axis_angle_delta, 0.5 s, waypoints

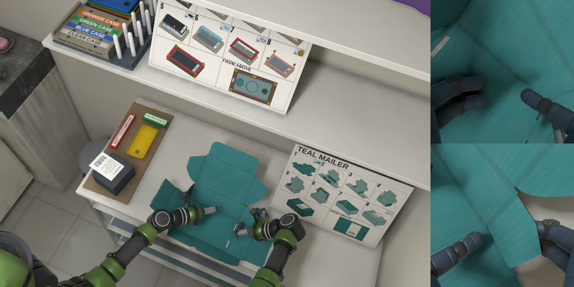R 604 -132 19, 40 51 -76, 84 -54 8, 44, tips 0 -31 129, 12 31 131, -12 30 131. L 563 21 22, 49 -26 -83, 43 -76 49, 42, tips 0 31 130, 12 -30 131, -12 -26 128. Base. Camera 100 -142 1407, 48 15 -87, 39 -92 5

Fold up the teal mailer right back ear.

right position: -4.7 3.7 2.0; rotation: 0.26 -0.89 -0.36 12.9; gripper: 4.3; thumb: 0.0 -0.1 0.0; index: 0.0 -0.1 0.0; middle: 0.0 0.0 -0.1
left position: -0.1 -0.3 -0.9; rotation: -0.83 -0.55 -0.09 1.2; gripper: 4.5; thumb: 0.0 0.0 0.0; index: 0.0 0.0 0.0; middle: 0.0 -0.7 0.5
base: 0.0 0.0 0.0
